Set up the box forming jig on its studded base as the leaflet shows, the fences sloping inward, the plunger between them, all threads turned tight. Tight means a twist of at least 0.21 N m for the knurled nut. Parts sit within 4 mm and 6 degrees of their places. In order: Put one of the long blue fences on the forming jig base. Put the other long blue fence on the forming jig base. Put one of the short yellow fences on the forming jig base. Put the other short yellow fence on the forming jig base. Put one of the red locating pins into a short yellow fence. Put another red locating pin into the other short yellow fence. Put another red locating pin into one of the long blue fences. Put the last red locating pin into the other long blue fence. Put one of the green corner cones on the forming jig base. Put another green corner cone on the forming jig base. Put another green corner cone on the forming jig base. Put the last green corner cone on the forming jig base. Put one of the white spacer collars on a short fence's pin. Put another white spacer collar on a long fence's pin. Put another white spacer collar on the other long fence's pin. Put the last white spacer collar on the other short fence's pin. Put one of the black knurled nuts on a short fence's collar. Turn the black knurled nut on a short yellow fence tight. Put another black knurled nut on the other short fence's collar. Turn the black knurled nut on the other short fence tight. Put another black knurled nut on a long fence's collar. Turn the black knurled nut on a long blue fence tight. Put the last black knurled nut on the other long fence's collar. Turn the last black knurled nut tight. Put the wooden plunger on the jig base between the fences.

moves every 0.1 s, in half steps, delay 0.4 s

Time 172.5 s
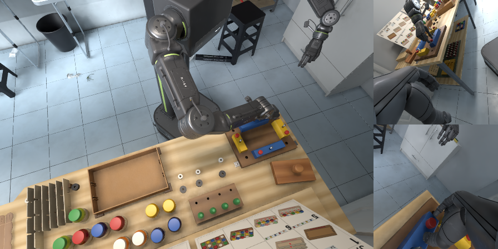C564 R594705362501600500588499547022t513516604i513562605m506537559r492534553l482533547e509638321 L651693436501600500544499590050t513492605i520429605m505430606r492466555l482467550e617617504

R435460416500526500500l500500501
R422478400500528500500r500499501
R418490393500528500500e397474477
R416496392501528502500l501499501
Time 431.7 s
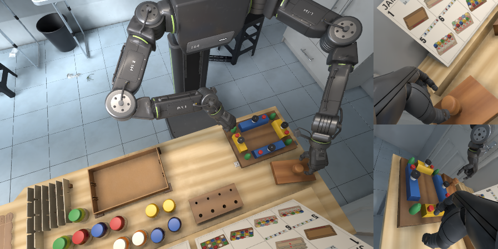C564 R542693344501600500593499463025t513513604i513566605m505536562r492534556l482533549e448633335 L617693300500600500492500600026t513488605i513435605m505463562r492467555l482467550e629615389

R464498489
hold
R496500501
hold
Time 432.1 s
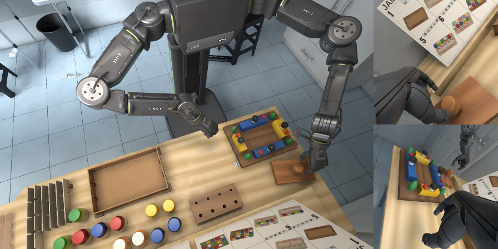C564 R523693337501600500593500463025t513513604i513566605m505536562r492534556l482533549e430626343 L617693300500600500492500600026t513488605i513435605m505463562r492467555l482467550e629615389

hold
hold
hold
L501498504
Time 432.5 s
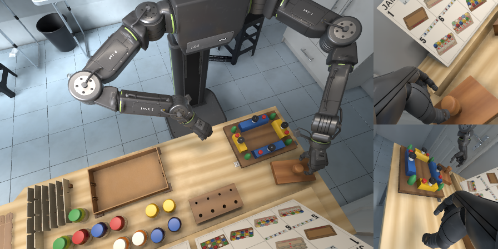C564 R519693335500600501593500463025t513513604i513566605m505536562r492534556l482533549e426624345 L617693300500600500492500600026t513488605i513435605m505463562r492467555l482467550e629615389

hold
hold
R501498502
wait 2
Li500498501m500500501
Lt500505501i501493502m499499510
Lt500513501i504485501m499488529
Lt500519499i505483499m499463539
Lt500517498i505485498m501452531
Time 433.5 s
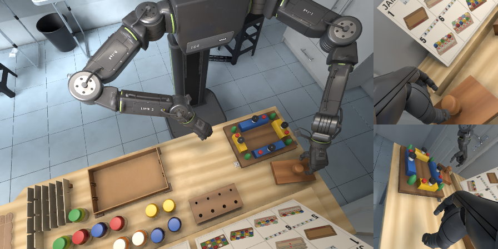C564 R519692335500600501593500463025t513513604i513566605m505536562r492534556l482533549e426624345 L618693300500600500492500600026t513488605i513435605m505463562r492467555l482467550e629615389

Lt500511498i504491498m501460513
Li502496499m501479502
Lm500492499
hold
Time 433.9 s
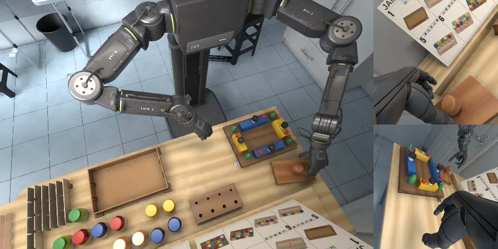C564 R519692335500600501593500463025t513513604i513566605m505536562r492534556l482533549e426624345 L618693300500600500492500600061t513503605i517417606m504442600r492467555l482467550e629615389

Lt500494501i500504501m500501499
L499504502t500488501i500510501m500507500
L499510502t500485501i500513501m500512500
L501514502t500488500i500511500m500513500
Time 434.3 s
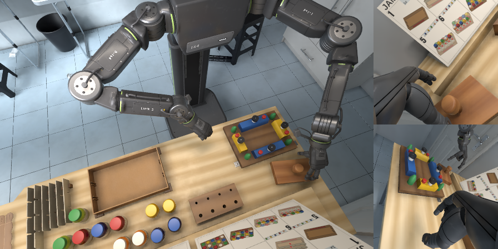C564 R519692335500600501593500463025t513513604i513566605m505536562r492534556l482533549e426624345 L618693300500600500492500600081t513510603i520411604m505411605r492467555l482467550e629615389

L501514502t500495500i500510500m500512500
L501512504t500495500i500503500m500505500
L499510502i500504500m500505500
L499522502t500494500i500501500m500501500
L499536502t501482498i500507499m500507499r500499498l500500499
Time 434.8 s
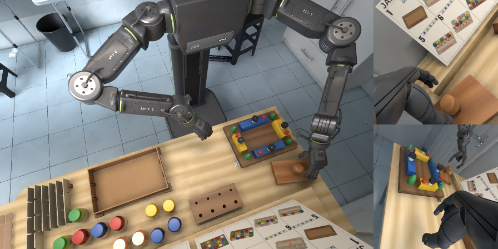C564 R519692335500600501593500463025t513513604i513566605m505536562r492534556l482533549e426624345 L618694300500600500492500600059t513495605i520425606m505422605r492467555l482467550e629616389

L501540504t500498500i500501500m500501500r500499500l500500501
L501534502t499504500m500501500r500500501
L499522502t499509500i500498500l500500501
L499508502500500500500t500505500
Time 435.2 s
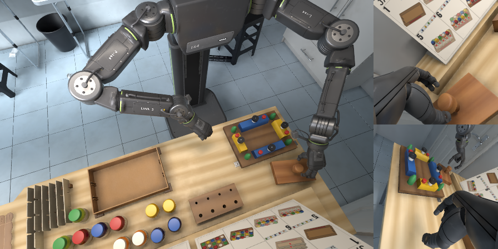C564 R519692335500600501593500463025t513513604i513566605m505536562r492534556l482533549e426624345 L618697300500600500492500600048t513490605i520430606m505429605r492467555l482467550e628618389

Lt500502500
hold
hold
Lt500497500i500502500m500502500
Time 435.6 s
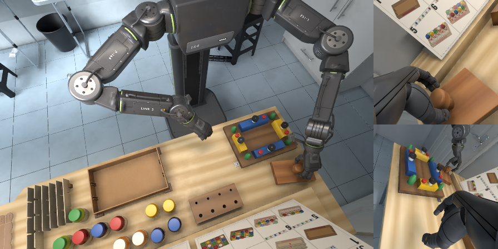C564 R519693335500600501593500463025t513513604i513566605m505536562r492534556l482533549e426624345 L618704300500600500492500600044t513489604i520432606m505431605r492466556l482467551e627622388

Lt500494500i500505500m500505500
Li500505500
Lt500495500i500505500m500505500
Lt500496500i500505500m500504500
Lt500496500i500505500m500505500
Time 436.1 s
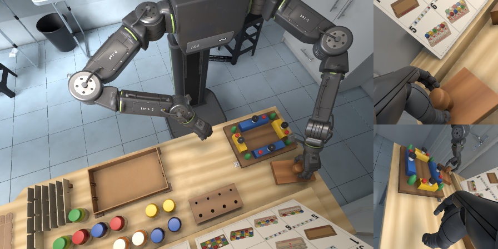C564 R519692335500600501593500463025t513513604i513566605m505536562r492534556l482533549e426624345 L618704300500600500492500600044t513489604i520432605m505433605r492466556l482467551e627622388

Lt500496500i500505500m500505500
Lt500496499i500502499m500502499r500500499l500500499
Lt501485496i499507498m500506497r500500498l500500498
Lt502474492i499512497m500511496r500500497
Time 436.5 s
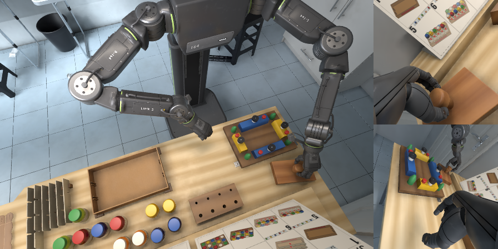C564 R519692335500600501593500463025t513513604i513566605m505536562r492534556l482533549e426624345 L618704300500600500492500600032t513484604i520439605m505438605r492466556l482467551e627622388

Lt503472490i498514496m500513495l501500498
Lt502472490i498515496m500514495r500500498l501500498
Lm500515495r500500498
L501496502r500500498l500500498
L501494502r500500498l500500498
L501480502
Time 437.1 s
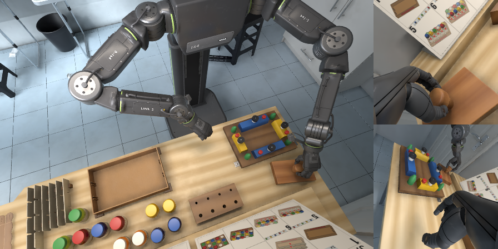C564 R519692335500600501593500463025t513513604i513566605m505536562r492534556l482533549e426624345 L618704300500600500492500600028t513481604i520441605m505440605r492466553l483467548e627622388

L499462502500498500500r500500498l500499498
L494434508500494500500
L488410516500490500500
Re502502499 L474396536500488500500t503472490r499499499l500499499e528434530
L459398556500486500500e531432539
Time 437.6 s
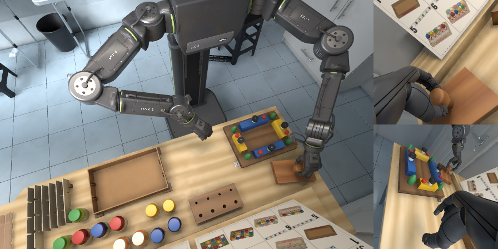C564 R519693335500600501593500463025t513513604i513566605m505536562r492534556l482533549e426624345 L618703300500600500492500600028t513481604i520441605m506440605r492467550l482467545e627622388

L442418579500486500500e530444544
L430442595500486500500r500499499l500499499
L422468605502486499500
L421484607502486501500
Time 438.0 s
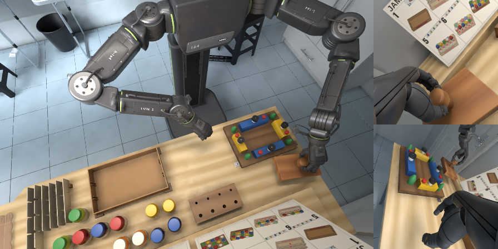C564 R519693335500600501593500463025t513513604i513566605m505536562r492534556l482533549e426625345 L615688304500600500486500599028t513481604i520441605m506440605r492466549l482466544e631613392

L421494607502486501500e511500520
L424502605502486501500e507504511
L434510587500488500500r500499499e499510498
L449518567500492500500e498516494
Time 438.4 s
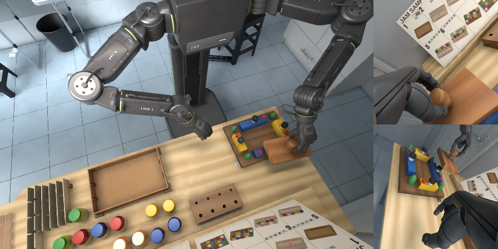C564 R519692335500600501593500463025t513513604i513566605m505536562r492534556l482533549e425625345 L603678320501600499477501597028t513481604i520441605m506440605r492465548l482465543e637606400

L469516541e498512494
hold
hold
hold
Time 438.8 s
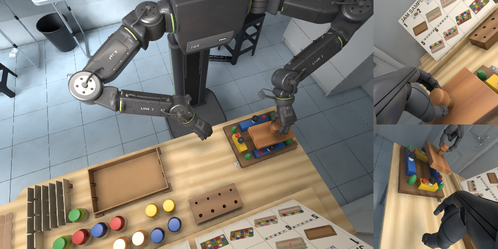C564 R519693336500600501593500463025t513513604i513566605m505536562r492534556l482533549e426625345 L590679337500600499469501595028t513481604i520441605m506440605r492464547l482465543e639607404

L499498502
hold
hold
hold
L499500502
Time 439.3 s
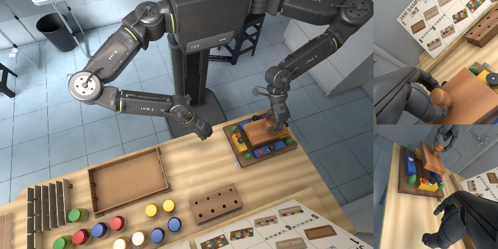C564 R519693335500600501593500463025t513513604i513566605m505536562r492534556l482533549e426625345 L588681340500600500468500595028t513481604i520441605m506440605r492464547l482465543e638608403

hold
hold
L501496502
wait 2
L501498502
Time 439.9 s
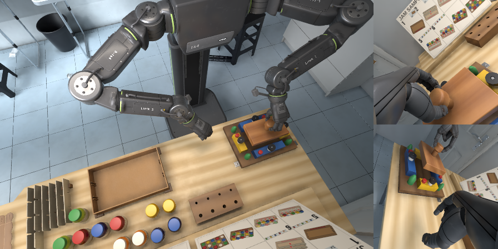C564 R519693335500600501593500463025t513513604i513566605m505536562r492534556l482533549e426625345 L588682340500600500468500595028t513481604i520441605m506440605r492464547l482465543e638609403

L501502502502498501500t504472490
L501504502
L499508502
L499508502
L499510502
L501510502
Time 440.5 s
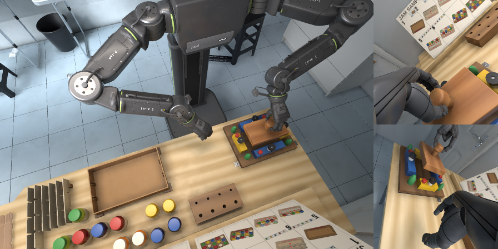C564 R519693335500600501593500463025t513513604i513566605m505536562r492534556l482533549e426625345 L588682340500600500468500595028t513481604i520441605m506440605r492464547l482465543e638609403

L501510502
L501510502
L499510502
L499510502
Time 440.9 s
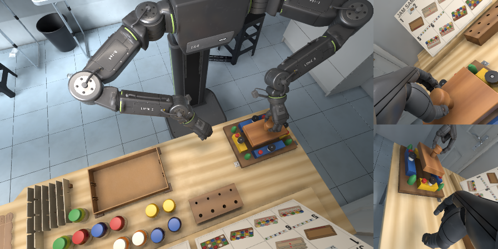C564 R519693335500600501593500463025t513513604i513566605m505536562r492534556l482533549e426625345 L588684340499600501467499594028t514481604i520441605m506440605r492464547l482465543e638610402

L499510502
L501512502
L501512502
L501510502
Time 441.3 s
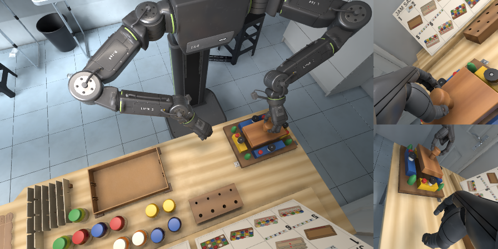C564 R519693335500600501593500463025t513513604i513566605m505536562r492534556l482533549e426625345 L588686340499600501467499594028t514481604i520441605m506440605r492464547l482465543e638611402

L499510502
L499510502
L499510502
L501510502t501471490m499514495e497502495
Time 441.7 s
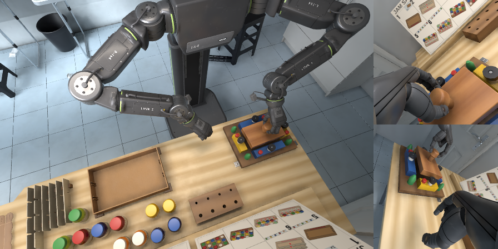C564 R519693335500600501593500463025t513513604i513566605m505536562r492534556l482533549e426625345 L588689340499600501467499594028t514481604i520441605m506440605r492464547l482465543e638613401

L501510502e497502495
L499510502e497504495
L499510502e497504495
L499510502
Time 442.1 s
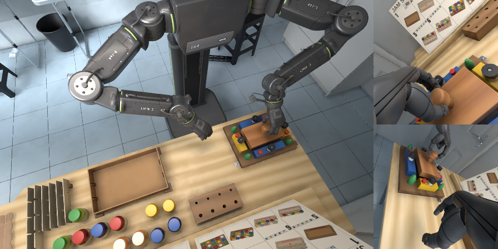C564 R519693335500600501593500463025t513513604i513566605m505536562r492534556l482533549e426625345 L588691340499600501467499594028t514481604i520441605m506440605r492464547l482465543e637615401

L501510502
L501510502
L501510502
L499510502
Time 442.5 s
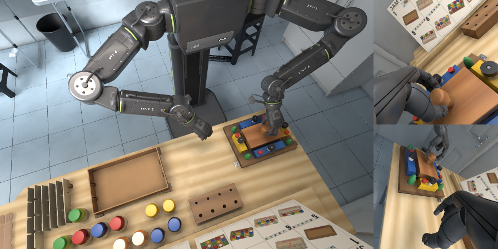C564 R519693335500600501593500463025t513513604i513566605m505536562r492534556l482533549e426625345 L588694340499600501467499594028t513481604i520441605m505440605r492464547l482465543e637615400

L499510502
L499510502
L501508502
L501506502
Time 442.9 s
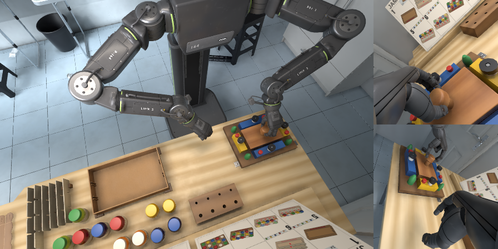C564 R519693335500600501593500463025t513513604i513566605m505536562r492534556l482533549e426625345 L588696340499600501467499594028t513481604i520441605m505440605r492464547l482465543e637617400

L501504502
L501504502
hold
L501498502
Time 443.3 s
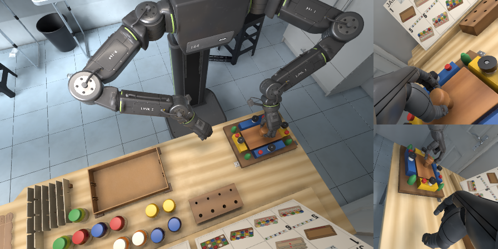C564 R519693335500600501593500463025t513513604i513566605m505536562r492534556l482533549e426625345 L588698340499600501467499594028t513481604i520441605m505440605r492464547l482465543e636618399

hold
hold
hold
hold
hold
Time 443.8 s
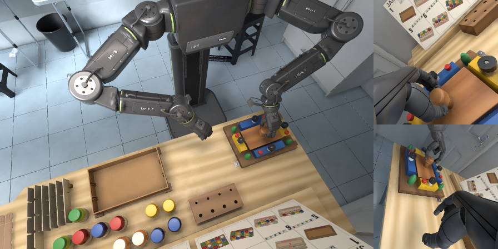C564 R519693335500600501593500463025t513513604i513566605m505536562r492534556l482533549e426625345 L588698340500600501467499594028t513481604i520441605m505440605r492464547l482465543e636618399

L501500502t501481495i499509498m500510497
Lt500495499i500502499m500502499
Lt500501500i500499500m500499500
Lt500501500i500499500m500499500
Lt500501500i500498500m500498500
Lt500502500i500498500m500498500
Lt500507499i500493500m500493500r500500501l500500501
Lt499508500i500492500m500493500r500502505l500502504
Lt499505500i500495500m500496500r500501504l500501503
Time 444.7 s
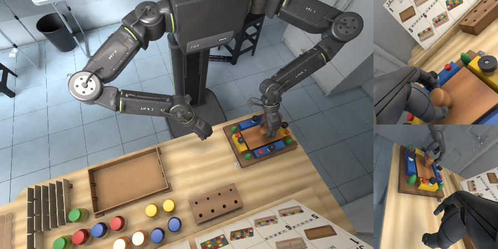C564 R519693335500600501593500463025t513513604i513566605m505536562r492534556l482533549e426625345 L588698340499600501467499594032t513483605i520439605m505438605r492464547l482465543e636618399

Lr500502503l500502504
L501494502r500501504l500500502
L501480502
L507466504r500499503l501500501
L528456511r500499502l501501502
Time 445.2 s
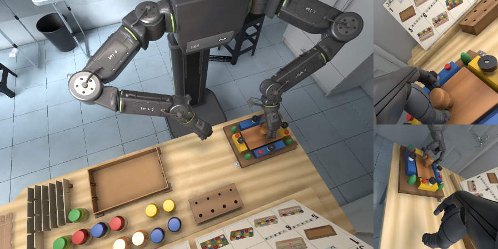C564 R519693335500600501593500463025t513513604i513566605m505536562r492534556l482533549e426625345 L588699340499600501467499594047t513490604i520431605m505431605r492466550l482466546e636618399

L553454519r500500501l500500501
Re502502499 L575454528500502500500l500500501e537466579
L589458531l500500501e539468593
L591462532e533474597
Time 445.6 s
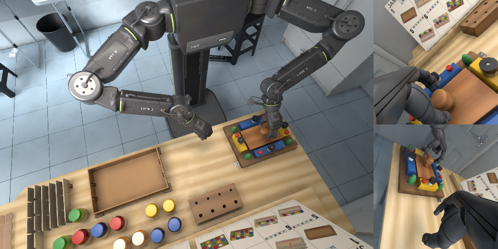C564 R519693335500600501593500463025t513513604i513566605m505536562r492534556l482533549e426625345 L588696340500600501467499594047t512491604i520431605m505431605r492466554l482466548e637617400

L584468530e526492592
L568476524e518506576
L550482518
L530490511
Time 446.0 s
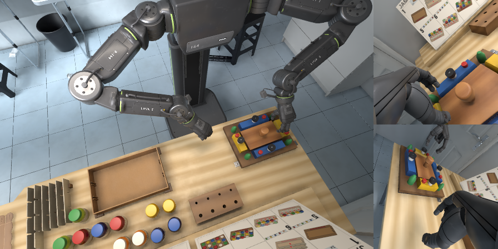C564 R519692335500600501593500463025t513513604i513566605m505536562r492534556l482533549e426625345 L600688344499600501468499595047t512491604i520431605m505431605r492466555l482467549e643611413

hold
hold
hold
hold
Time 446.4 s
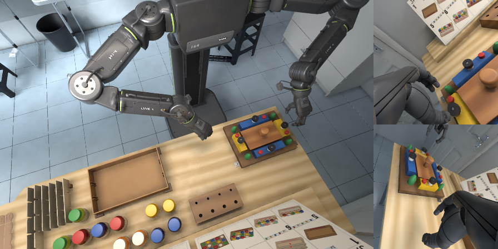C564 R519692336500600501593500463025t513513604i513566605m505536562r492534556l482533549e426625345 L613683349499600501468499595047t512491604i520431605m505431605r492466555l482467550e647611428

L499498502
hold
hold
hold
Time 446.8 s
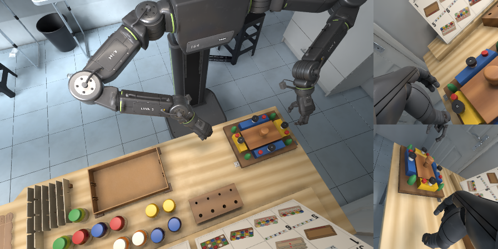C564 R519693335500600501593500463025t513513604i513566605m505536562r492534556l482533549e426625345 L615683349499600501468499595047t512491604i520431605m505431605r492466555l482467550e647611430

hold
hold
hold
hold
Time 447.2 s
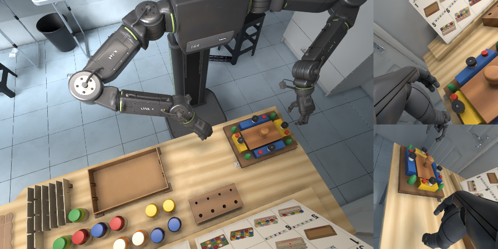C564 R519692336500600501593500463025t513513604i513566605m505536562r492534556l482533549e426625345 L615683349499600501468499595047t512491604i520431605m505431605r492466555l482467550e647611430

hold
hold
hold
hold
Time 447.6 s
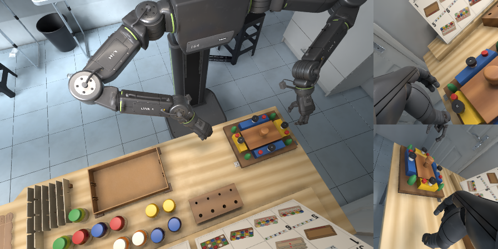C564 R519692335500600501593500463025t513513604i513566605m505536562r492534556l482533549e426625345 L615683349499600501468499595047t512491604i520431605m505431605r492466555l482467550e647611430

done
